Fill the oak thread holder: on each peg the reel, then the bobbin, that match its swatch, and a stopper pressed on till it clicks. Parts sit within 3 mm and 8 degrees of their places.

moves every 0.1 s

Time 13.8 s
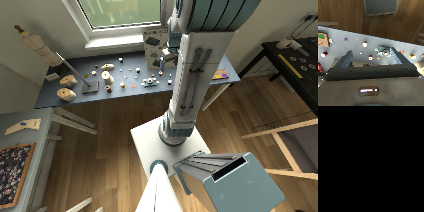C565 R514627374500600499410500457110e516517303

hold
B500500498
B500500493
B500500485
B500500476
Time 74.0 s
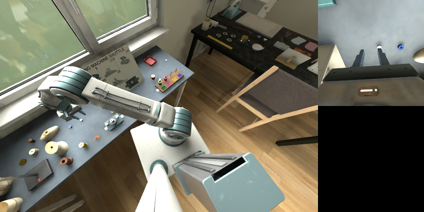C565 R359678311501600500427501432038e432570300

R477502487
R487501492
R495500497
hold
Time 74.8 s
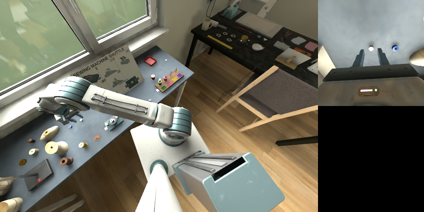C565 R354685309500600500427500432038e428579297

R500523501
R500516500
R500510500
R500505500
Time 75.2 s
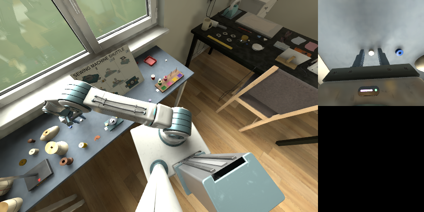C565 R354692309500600500427500432038e426584298

hold
hold
R501499500500500500468
hold
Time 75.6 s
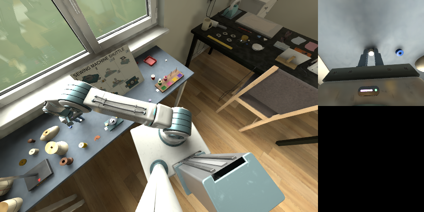C565 R354692309500600500427500432015e426584298

hold
R500500500
R501499501
R509492505
R520485510
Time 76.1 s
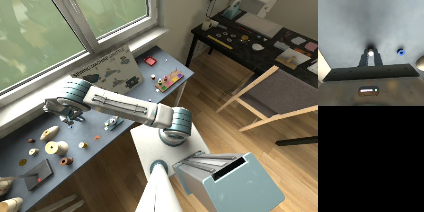C565 R357689310500600500427500432015e427582298

R533483517
R543486522
R547488525
R548489525
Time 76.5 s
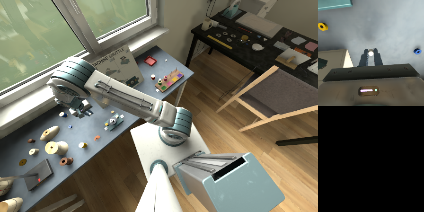C565 R372684318500600500427500432015e435566304

R548490524
R548490525
R548490525
R548490525
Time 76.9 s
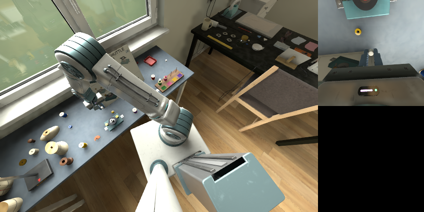C565 R395679330500600500427500432015e446553311

R548490525
R547491526
R548491526
R548492526
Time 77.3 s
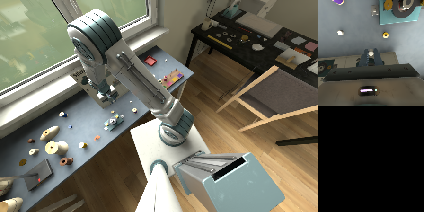C565 R416675342500600500427500432015e458544318

R548492526
R547492526
R547492526
R548492526
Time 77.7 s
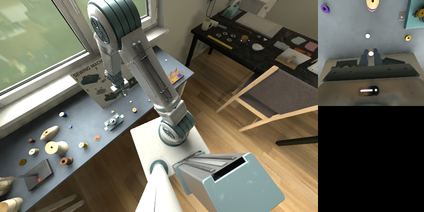C565 R436672353500600500427500432015e470538325

R548493527
R548493527
R548494527
R548494527
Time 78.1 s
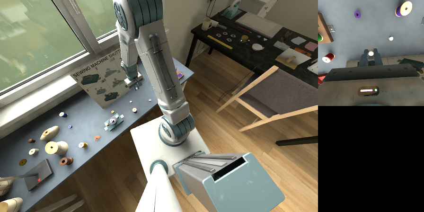C565 R457669365500600500427499432015e484535330

R547495528
R547496528501500499500
R547496528
R547497529
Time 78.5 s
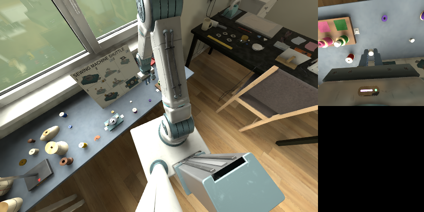C565 R474667376500600500427500432015e496534335

R547498530
R547499530
R546500529
R544501528
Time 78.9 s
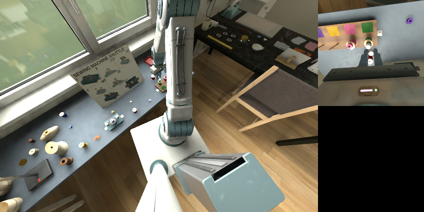C565 R497667390500600500427500432015e508536341

R538502526
R531502522
R521502516
R513502510
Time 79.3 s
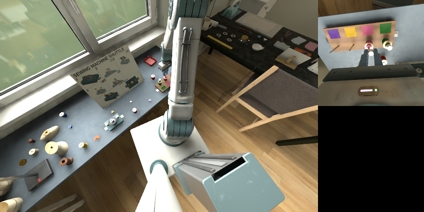C565 R508668399500600500427500432015e516539346

R506501505
hold
hold
hold
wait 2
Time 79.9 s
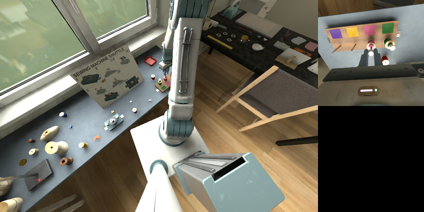C565 R509668399500600500427500432015e517540346

R500502499
R500504499
R500505500
R500505500
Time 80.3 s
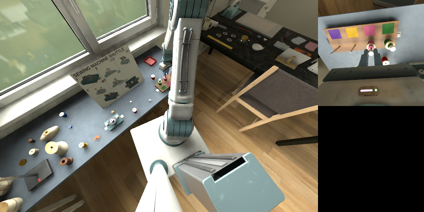C565 R509670399500600500427500432015e517540347

R500505499
R500505499
R500505500
R500505501
